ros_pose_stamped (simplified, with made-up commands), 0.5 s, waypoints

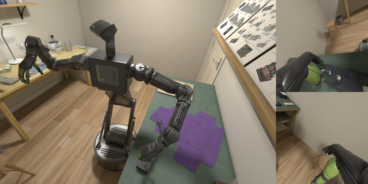R 256 -440 342, 0 0 -100, 100 0 0, 96, tips 15 -12 123, 21 106 124, 4 106 125, -13 107 122, -28 104 102. L 455 366 93, 0 2 -100, -48 88 2, 15, tips 15 -33 124, 24 -64 125, 6 -62 125, -10 -42 57, -22 -41 51. Base. Camera 850 362 835, -79 -15 -60, -23 97 6
right_pose: {position: {x: 0.2558, y: -0.4395, z: 0.3423}, orientation: {x: -0.707, y: -0.707, z: 0.000, w: 0.001}}
right_gripper: {position: 0.0960}
right_thumb: {thumb_x: 0.0150, thumb_y: -0.0121, thumb_z: 0.1231}
right_index: {index_x: 0.0211, index_y: 0.1057, index_z: 0.1242}
right_middle: {middle_x: 0.0040, middle_y: 0.1063, middle_z: 0.1253}
right_ring: {ring_x: -0.0125, ring_y: 0.1067, ring_z: 0.1216}
right_little: {little_x: -0.0281, little_y: 0.1044, little_z: 0.1022}
left_pose: {position: {x: 0.4548, y: 0.3660, z: 0.0934}, orientation: {x: 0.246, y: -0.969, z: -0.009, w: 0.000}}
left_gripper: {position: 0.0150}
left_thumb: {thumb_x: 0.0152, thumb_y: -0.0327, thumb_z: 0.1236}
left_index: {index_x: 0.0235, index_y: -0.0635, index_z: 0.1249}
left_middle: {middle_x: 0.0064, middle_y: -0.0620, middle_z: 0.1249}
left_ring: {ring_x: -0.0098, ring_y: -0.0424, ring_z: 0.0570}
left_little: {little_x: -0.0221, little_y: -0.0412, little_z: 0.0513}
base: {forward: 0.0000, left: 0.0000, turn_left: 0.000}

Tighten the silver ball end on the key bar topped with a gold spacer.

right_pose: {position: {x: 0.2556, y: -0.4399, z: 0.3421}, orientation: {x: -0.707, y: -0.707, z: 0.000, w: 0.001}}
right_thumb: {thumb_x: 0.0149, thumb_y: -0.0120, thumb_z: 0.1231}
left_pose: {position: {x: 0.4552, y: 0.3646, z: 0.0938}, orientation: {x: 0.577, y: -0.817, z: -0.004, w: -0.001}}
left_gripper: {position: 0.0169}
left_thumb: {thumb_x: 0.0152, thumb_y: -0.0304, thumb_z: 0.1246}
left_index: {index_x: 0.0235, index_y: -0.0627, index_z: 0.1259}
left_middle: {middle_x: 0.0064, middle_y: -0.0631, middle_z: 0.1248}
left_ring: {ring_x: -0.0098, ring_y: -0.0401, ring_z: 0.0647}
left_little: {little_x: -0.0211, little_y: -0.0399, little_z: 0.0567}
base: {forward: 0.0001, left: 0.0000, turn_left: 0.000}
